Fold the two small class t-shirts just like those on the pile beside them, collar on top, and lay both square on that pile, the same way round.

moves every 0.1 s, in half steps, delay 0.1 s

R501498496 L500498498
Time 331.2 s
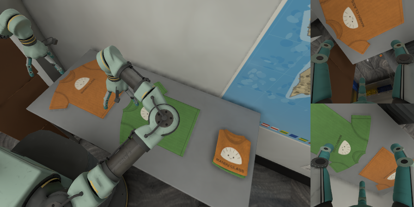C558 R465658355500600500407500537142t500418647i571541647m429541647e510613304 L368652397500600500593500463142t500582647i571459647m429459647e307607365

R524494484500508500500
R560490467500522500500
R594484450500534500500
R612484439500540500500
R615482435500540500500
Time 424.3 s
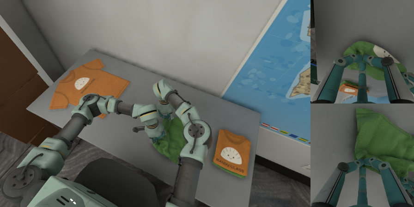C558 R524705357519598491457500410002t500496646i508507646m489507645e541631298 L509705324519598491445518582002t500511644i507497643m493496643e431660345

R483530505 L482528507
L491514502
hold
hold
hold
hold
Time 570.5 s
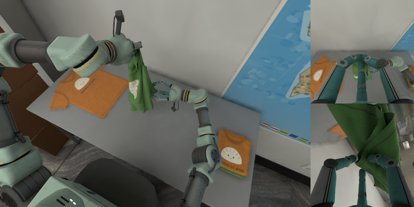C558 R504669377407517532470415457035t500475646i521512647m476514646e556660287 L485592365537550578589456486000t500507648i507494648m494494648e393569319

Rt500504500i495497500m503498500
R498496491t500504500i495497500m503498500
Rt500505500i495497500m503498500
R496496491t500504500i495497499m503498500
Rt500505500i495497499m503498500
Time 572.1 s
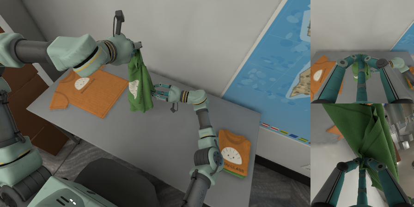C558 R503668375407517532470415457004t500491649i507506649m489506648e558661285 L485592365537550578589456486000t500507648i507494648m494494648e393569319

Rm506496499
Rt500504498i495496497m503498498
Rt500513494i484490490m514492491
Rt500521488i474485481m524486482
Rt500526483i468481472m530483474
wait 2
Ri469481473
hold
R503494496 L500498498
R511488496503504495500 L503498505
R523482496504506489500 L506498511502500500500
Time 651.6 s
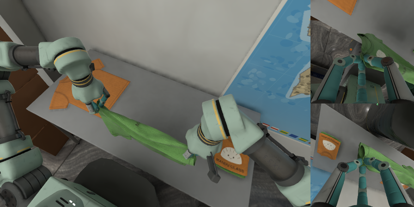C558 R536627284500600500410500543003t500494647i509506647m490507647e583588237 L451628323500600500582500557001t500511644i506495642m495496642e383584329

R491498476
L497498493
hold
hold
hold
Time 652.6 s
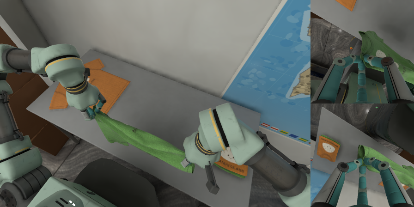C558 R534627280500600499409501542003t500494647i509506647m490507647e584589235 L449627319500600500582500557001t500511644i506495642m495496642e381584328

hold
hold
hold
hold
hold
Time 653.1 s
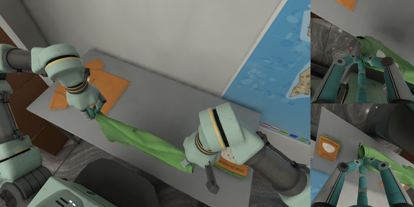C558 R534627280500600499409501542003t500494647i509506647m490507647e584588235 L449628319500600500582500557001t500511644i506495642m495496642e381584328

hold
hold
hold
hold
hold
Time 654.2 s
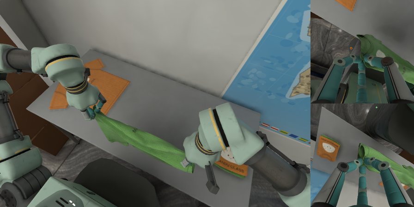C558 R534627280500600499409501542003t500494647i509506647m490507647e584589235 L449628319500600500582500557001t500511644i506495642m495496642e381584328

hold
hold
hold
hold
hold
hold
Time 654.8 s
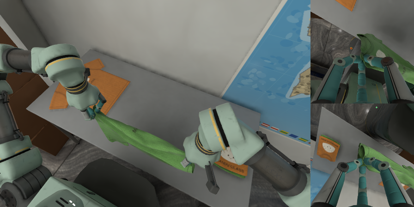C558 R534627280500600499409501542003t500494647i509506647m490507647e584589235 L449628319500600500582500557001t500511644i506495642m495496642e381584328

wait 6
R502512498504500499500 L500510500502500498500
R504526501506500499500 L502526502505500497500
R508538502509500498500 L503538505507500497500
R509540506509500498500e513522495 L507540507507500497500
R513538517509500498500 L511538518507500497500
R514538529509500498500 L514538529507500497500
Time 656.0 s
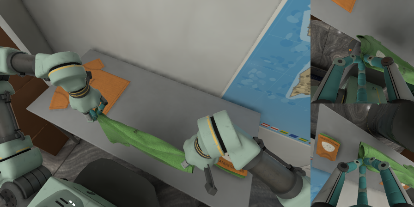C558 R535633280501600503409500542003t500494647i509506647m490507647e586592234 L450633320502600503582497557001t500511644i506495642m495496642e381586330

R519536538507498497500 L516538540507500497500
R520536543507500497500 L520538543507500497500
R520536543505500497500 L520536543505500497500
R520536543505500497500 L520536543507500497500
R518536542505500497500 L520536543507500497500e511516515
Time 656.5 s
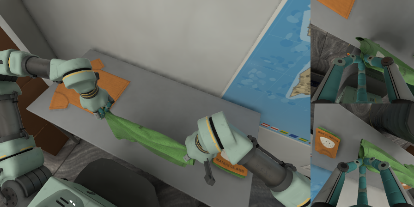C558 R539641288503600508409499542003t500494647i509506647m490507647e588596236 L454641328504600507582493557001t500511644i506495642m495496642e383591334

R520536543507500497500 L520536543507500497500
R520536543507500497500 L520536543505500497500
R520536543507500497500 L520536543505500497500
R520536543507500497500 L520536543507500497500
R520536543507500497500 L520536543507500497500
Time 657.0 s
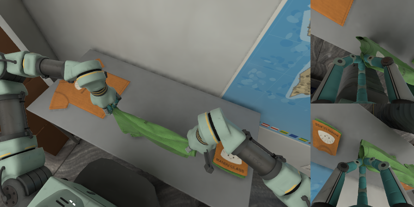C558 R544650298505599512409499542003t500494647i509506647m490507647e589601240 L458650338505599511582489557001t500511644i506495642m495496642e385595337

R520534543507500497500 L520536543507500497500
R520536543507500497500 L520536543507500495500
R520534543507500497500 L520536543
R520536543505500497500 L518536540507500497500
R520534543505500495500 L520536543507500497500
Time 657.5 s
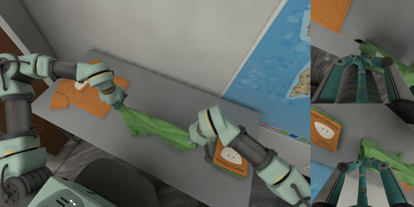C558 R548658308506598516409499542003t500494647i509506647m490507647e589606244 L463658348507599515581485556001t500511644i506495642m495496642e388600340

R520536543505500497500 L520536543507500497500
R520536543507500497500 L520536543505500497500
R520536543507500497500 L520536543505500497500
R520536543507500497500 L520536541507500497500
R520536543507500497500 L520536543507500497500
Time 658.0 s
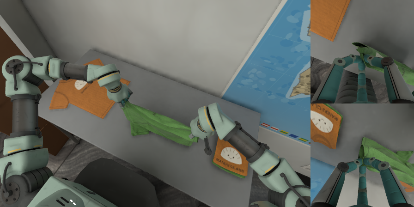C558 R553666318508598520409499542003t500494647i509506647m490507647e589611249 L467666357509598519581482555001t500511644i506495642m495496642e392605343

R520538543507500497500 L520538543507498497500
R520538543507500495500 L520540543507500495500
R520540545507500495500 L520540543507500495500
R520540545507500497500 L520540543507500495500
R520542545507500497500 L520540545507500497500
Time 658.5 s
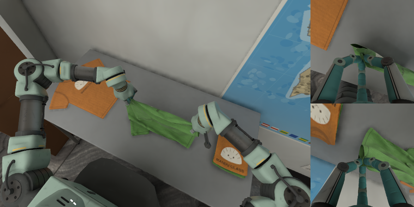C558 R557674327511596524409500542003t500494647i509506647m490507647e588617253 L472675367511597523581478555001t500511644i506495642m495496642e395611346

R522542543507500497500 L520542545507500497500
R522540543507500497500 L522542543507500497500
R520540543507500497500 L522542543507500497500
R520540545507500497500e489526526 L520542543507500497500
R520542545507500495500 L520540543507500497500
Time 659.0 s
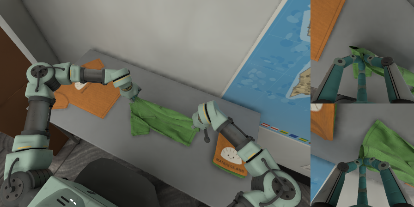C558 R562684337512595528409499542003t500494647i509506647m490507647e587624258 L477684377513595527580474554001t500511644i506495642m495496642e400618348

R522542543507500495500 L520542545507500495500
R520542543507500495500 L520542543507500495500
R522540543507500497500 L520542543507500495500
R520540545507500497500 L520540543507500497500
R520540545507500497500 L520540545507500497500
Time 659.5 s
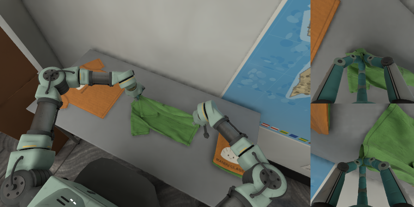C558 R567693347515594532409500542003t500494647i509506647m490507647e585630263 L481694387515594531580470552001t500511644i506495642m495496642e405625350

R520540543507500497500 L522540543507500497500
R520540543507500497500 L522542543507500497500
R522540543507500497500 L522540543507500497500
R520540545507500495500 L520542543507500497500
R518540540507500497500 L518538542507500495500
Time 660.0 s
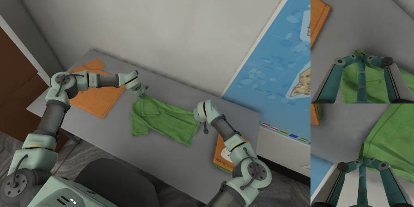C558 R571702357516592536409499542003t500494647i509506647m490507647e581637269 L486703397517592535579466551001t500511644i506495642m495496642e412632351

R513526529 L513526529
hold
R502498502502500498500
hold
hold
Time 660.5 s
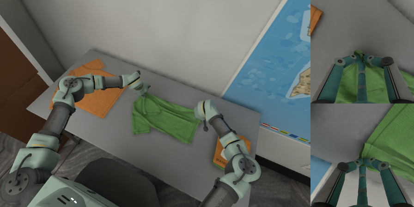C558 R574708364517591539409499542003t500494647i509506647m490507647e578642272 L489709403518591538579463550001t500511644i506495642m495496642e416637351

R498498498 L498498498
hold
R500500502502500498500 L502500502502500500500
R504500509505500497500 L504500509504500499500
R509502516507500495500 L509502518509500498500
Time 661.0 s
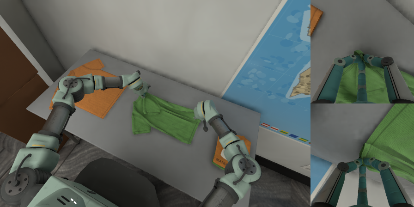C558 R574708364518590539409500542003t500494647i509506647m490507647e578642272 L489709403518591538578463550001t500511644i506495642m495496642e416638351

R512502521509500496500 L510502522509500496500
R512504523509500496500 L511502525511500494500
R514502523511500496500 L511502525511500494500
R511502525511500494500 L511502525511500494500
R512502523511500494500 L511502525511500496500
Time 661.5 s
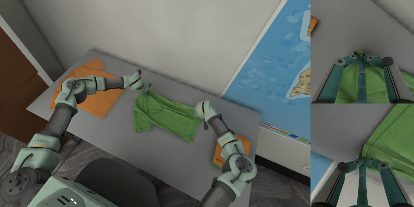C558 R577709369520587545409500542003t500495647i509506647m490507647e577644273 L491710408521587544577457547001t500511644i506495642m495496642e417640350

R512504523509500494500 L511502525511498496500
R512504523509500494500 L511502525511500496500
R512504523509500494500 L511502525511500496500
R512504523511500496500 L511504525511500494500
R511502518509500496500 L510502520
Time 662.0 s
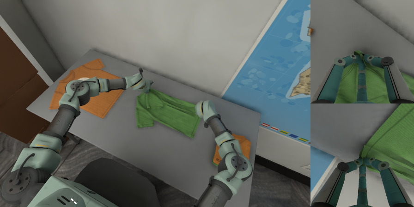C558 R579711374524583551409501542003t500495647i509506647m490507647e575647275 L494711414523583551576452544001t500511644i506495642m495496642e420643350

R506500511
L502496502502500498500
L498498498
hold
hold
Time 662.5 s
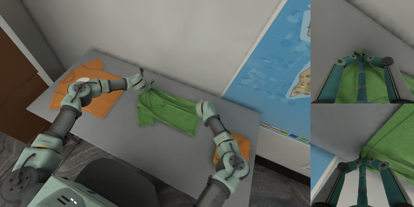C558 R581711377525581553409500542003t500495647i509506647m490507647e573649276 L495711417525581553575449542001t500511644i506496642m495496642e422645350

hold
R493470482498502502500 L491468484498500502500
R486440469493502505500 L484438468493500505500
R480414455491500504500 L478412455489500506500
R477408451489500506500 L478408449489500506500
R476412448489500506500 L475412450489500506500
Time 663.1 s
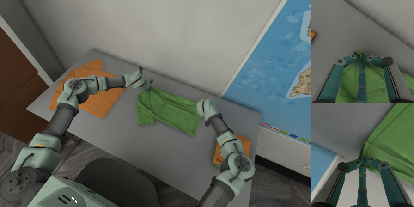C558 R579704373524583551410500543003t500495647i509506647m490507647e576644274 L493704413523583551576452544001t500511644i506495642m495496642e418639350

R475414450489500506500 L475414450489500506500
R474416448487500505500e512434482 L475416450487500505500e478434496
R474416448487500505500e510434480 L476416446487500505500
R475416444487500505500e508434479 L475416444489500506500
R473418443489500506500 L473416442489500506500
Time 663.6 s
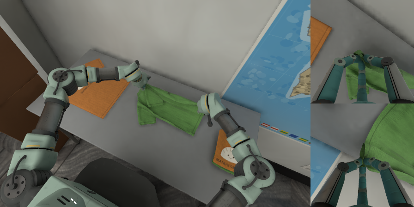C558 R574686362521587544410500543003t500495647i509506647m490507647e581630268 L488686403520588544577459548001t500511644i506495642m495496642e412624350

R471420441489500506500 L473420442489500506500
R471420441489500506500 L471420441487500505500
R471422439489500506500 L471422439487500505500
R469424439489500506500 L469424439489500506500
R470426437489500506500 L470426437489500506500
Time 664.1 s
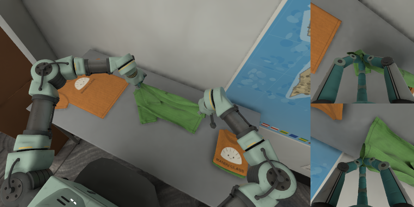C558 R568670350517592536410500543003t500495647i509506647m490507647e583617262 L483670390516592536579466551001t500511644i506495642m495496642e406611347

R468428434489500506500 L468428434489500506500
R467432432487500505500 L469430432487500505500
R467434430487500505500 L467434430489500506500
R466436428487500505500 L466436428489500506500
R466438428489500506500 L466438426489500506500
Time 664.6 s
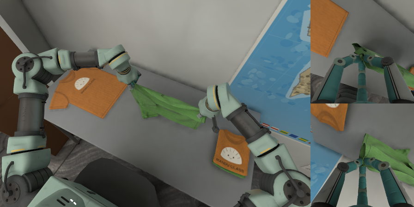C558 R562656336513595528410500543003t500495647i509506647m490507647e584607256 L476655376513595528580473553001t500511644i506495642m495496642e400601343

R464440425489500506500 L464440425487500505500
R462444423489500506500 L464444425487500505500
R463448421489500506500 L462446423489500506500
R461450421489500506500 L463450419489500506500
R461454419489500506500 L461454419489500506500
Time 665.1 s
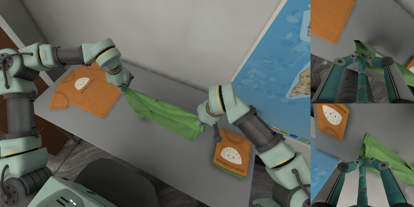C558 R554644320509597521410500543003t500495647i509506647m490507647e584599248 L469643361509598520581481555001t500511644i506495642m495496642e394593338

R460456416487500505500 L462458417489498506500
R460462416487500505500 L460460416489500506500
R458464416487500505500 L460464414489500506500
R458468414489500506500e498478467 L458468414487500505500
R459472412489500506500 L459472412487500505500
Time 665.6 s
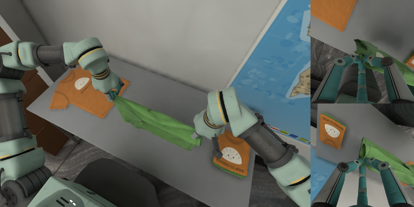C558 R546635303506599512410500543003t500495647i509506647m490507647e584593241 L461635343505599512582489557001t500511644i506495642m495496642e388587333

R459476412489500506500 L459476412487500505500
R457480412489500506500 L459480412489500506500
R457486412487500505500 L457484412489500506500
R458488416489500506500 L460488414489500506500e480490486
R471494439491500504500 L469492439
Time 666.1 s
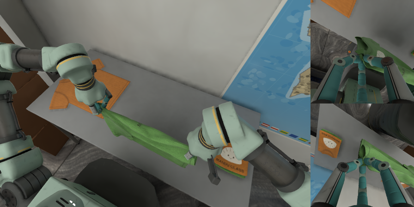C558 R537630284502600505410500543003t500495647i509506647m490507647e585590234 L452630324502600504582496557001t500511644i506495642m495496642e383584329

R484496466
hold
hold
hold
hold
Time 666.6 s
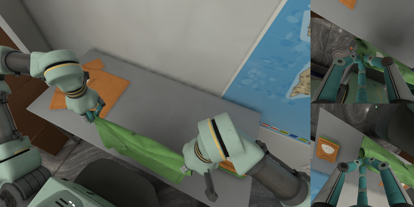C558 R534630277500600501410500543003t500495647i509506647m490507647e585590232 L448629317500600500582500557001t500511644i506495642m495496642e381583328

L499498496
hold
hold
hold
hold
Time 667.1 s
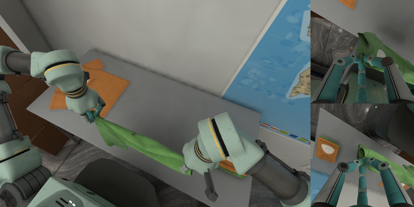C558 R534630277500600501410500543003t500495647i509506647m490507647e585590233 L449629317500600500582500557001t500511644i506495642m495496642e381583328

hold
hold
hold
hold
hold
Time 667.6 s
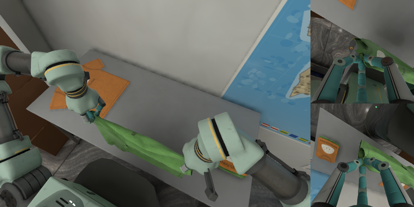C558 R534630277500600501410500543003t500495647i509506647m490507647e585590233 L449629317500600500582500557001t500511644i506495642m495496642e381583328

hold
hold
hold
hold
hold
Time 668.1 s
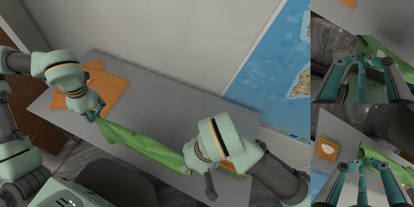C558 R534630277500600501410500543003t500495647i509506647m490507647e585590233 L449629317500600500582500557001t500511644i506495642m495496642e381583328

hold
hold
hold
hold
hold
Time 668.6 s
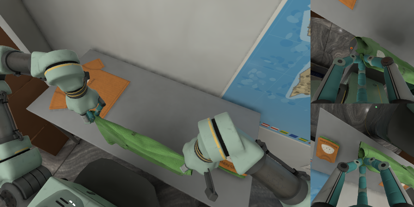C558 R534630277500600501410500543003t500495647i509506647m490507647e585590233 L449629317500600500582500557001t500511644i506495642m495496642e381583328

hold
hold
hold
hold
hold
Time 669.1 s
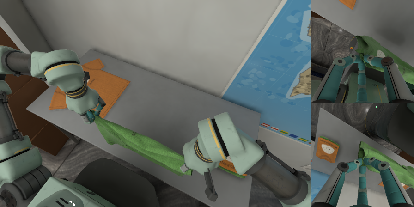C558 R534630277500600501410500543003t500495647i509506647m490507647e585590233 L449629317500600500582500557001t500511644i506495642m495496642e381583328

hold
hold
hold
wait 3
R498508498e500508502 L498508498e502512502
R498524498e500524502 L498524498e502528502
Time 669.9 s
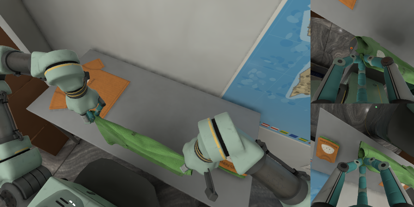C558 R534630277500600501410500543003t500495647i509506647m490507647e585590233 L449629317500600500582500557001t500511644i506495642m495496642e381583328

R498544498e500544502 L498544498e501546504
R498554498e501554504 L498554498e502556502
R500554498e499556504 L500554498e502556502
R498544498e498550502 L498544498e502550498
R498526498e498532502 L498526498e502534498
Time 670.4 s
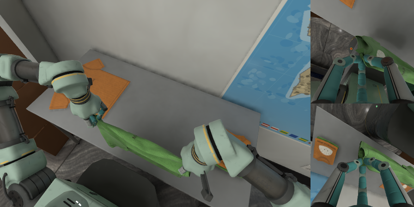C558 R534639277500600500410500543003t500495647i509506647m490507647e585598233 L449638317500600500582500557001t500511644i506495642m495496642e381592328

Le502516498
hold
hold
hold
hold
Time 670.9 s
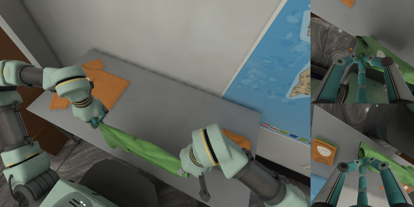C558 R534642276500600501410500543003t500495647i509506647m490507647e585602232 L449642317500600500582500557001t500511644i506495642m495496642e381596328

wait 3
R506508511496500501500 L506510511496500501500
R513520525491500502500 L511522525491500502500
R519530538489500504500 L517532538489500506500
R520534543489500506500 L518534542489500506500
R518534540491500506500 L518532540491500506500
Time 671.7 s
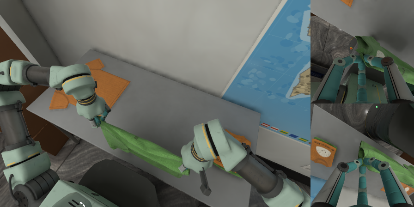C558 R535645280499600497410500543003t500495647i508506647m490507647e585604235 L450645320499600496582503557001t500511644i506495642m495496642e382598330

R519532538491500504500 L517532536491500504500
R517532536491500504500 L517532536491500504500
R519532537489500504500 L517534538491500504500
R519532538489500504500 L518534540489500504500
R518532540489500504500 L518534540489500504500
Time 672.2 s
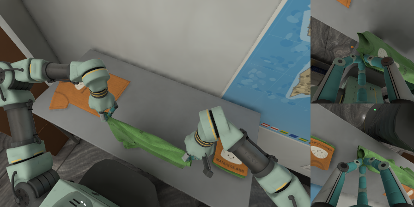C558 R539653288495599489410500543003t500495647i508506647m490507647e586608241 L454652328494599489582511557000t500511644i506495642m495496642e387602335

R518532540491498504500 L519532538491500504500
R519532538491500504500 L517532538491500504500
R519532538491500504500 L517532538491500504500
R519532538489500504500 L519534538489500504500
R519532538489500506500 L519534538491500504500
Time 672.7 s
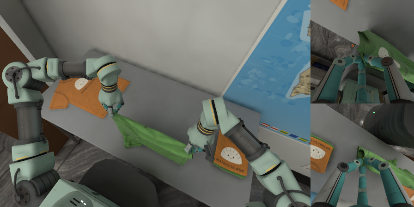C558 R544660297491598481410500543003t500495647i508506647m490507647e584611248 L458660337491598481581518556000t500511644i506495642m495496642e393606339

R519532538489500506500 L519534538491500506500
R519532538491500504500 L517532538491500506500
R519534538491498504500 L519534538491500504500
R522536545493500503500 L520536545491500502500
R523540549495500503500 L523542549493500503500
